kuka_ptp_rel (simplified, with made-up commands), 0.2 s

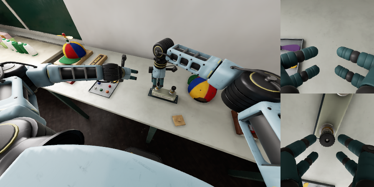R joints 91 1 -94 62 -87 87 44, 517 44 110, 0 0 -100, -96 -29 0, 36, tips 19 -26 131, 19 26 131, -19 25 131, -19 -26 131. L joints 83 67 -96 127 -147 62 -14, 540 226 126, 75 -2 -66, -2 -100 1, 26, tips 19 21 109, 19 -21 109, -19 -21 109, -19 21 109. Torso joints 672. Base. Head 17 54. Camera 124 23 542, 56 17 -81, 30 -96 0

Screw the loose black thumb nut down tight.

R: PTP_REL {A1 -0.01, A2 2.30, A3 0.22, A4 4.20, A5 -0.60, A6 -0.30, A7 -23.91}
R: GRIP(36.5)
L: GRIP(26.8)
